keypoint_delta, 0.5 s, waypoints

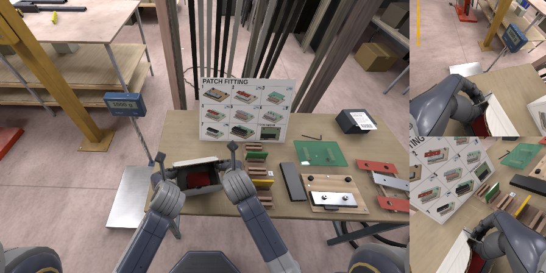R 53 614 343, -59 65 47, 80 41 44, 2, tips 13 38 123, 24 53 125, 7 56 125, -10 42 56, -22 41 51. L -115 614 313, 39 65 65, 91 -40 -14, 2, tips 13 -38 124, 24 -54 125, 6 -57 126, -10 -43 56, -22 -42 51. Base. Head 0 52. Camera 1560, 0 79 62, 100 0 0

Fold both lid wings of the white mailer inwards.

R504521486499491510491485509t504518493i498492497m499489494r499501499l500501500 L499521485500491508508485510t506479492i498506498m499513494r500500500l500500500 B500500500
